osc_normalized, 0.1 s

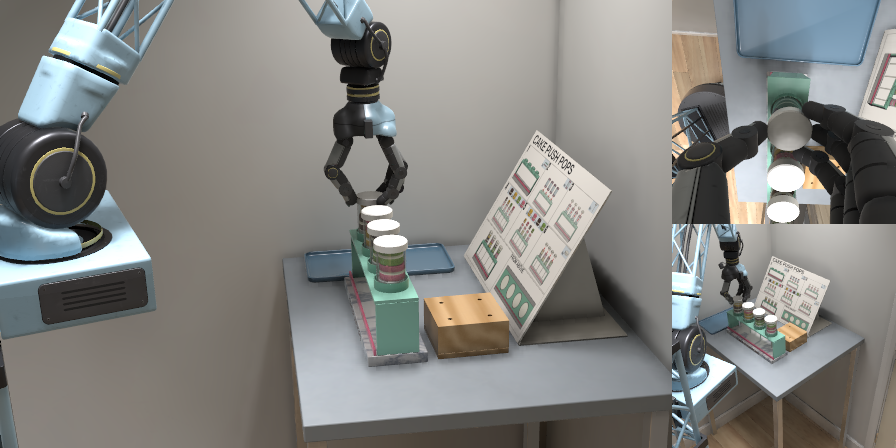R 647 253 207, 0 -1 -100, 96 -27 0, 49, tips 0 -31 175, 30 30 178, 0 42 179, -30 23 176. Base. Camera -35 -1367 761, 34 88 -33, 93 -37 -4

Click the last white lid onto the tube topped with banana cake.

[0.000, -0.003, 0.004, 0.000, 0.000, 0.000, 0.55, 0.000, 0.000, 0.000, 0.000, 0.000, 0.000, 0.000, 0.000, 0.000, 0.000, 0.000, 0.000, 0.000, 0.000, 0.000]
